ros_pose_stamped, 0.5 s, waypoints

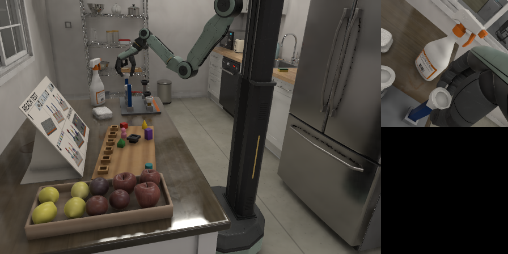R 581 -341 1089, 3 -1 -100, 100 4 3, 36, tips 20 26 149, 31 81 150, 8 80 150, -14 51 68. Base. Camera 609 1398 1462, -23 -89 -39, -97 23 4
pose: {position: {x: 0.5814, y: -0.3412, z: 1.0891}, orientation: {x: 0.691, y: 0.723, z: 0.006, w: 0.016}}
gripper: {position: 0.0357}
thumb: {thumb_x: 0.0199, thumb_y: 0.0255, thumb_z: 0.1487}
index: {index_x: 0.0308, index_y: 0.0809, index_z: 0.1503}
middle: {middle_x: 0.0081, middle_y: 0.0798, middle_z: 0.1502}
ring: {ring_x: -0.0135, ring_y: 0.0513, ring_z: 0.0678}
base: {forward: 0.0000, left: 0.0000, turn_left: 0.000}

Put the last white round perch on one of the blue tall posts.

pose: {position: {x: 0.5814, y: -0.3410, z: 1.0877}, orientation: {x: 0.691, y: 0.723, z: 0.006, w: 0.017}}
gripper: {position: 0.0380}
thumb: {thumb_x: 0.0199, thumb_y: 0.0244, thumb_z: 0.1487}
index: {index_x: 0.0308, index_y: 0.0819, index_z: 0.1503}
middle: {middle_x: 0.0082, middle_y: 0.0808, middle_z: 0.1502}
ring: {ring_x: -0.0135, ring_y: 0.0505, ring_z: 0.0683}
base: {forward: 0.0001, left: 0.0000, turn_left: -0.001}
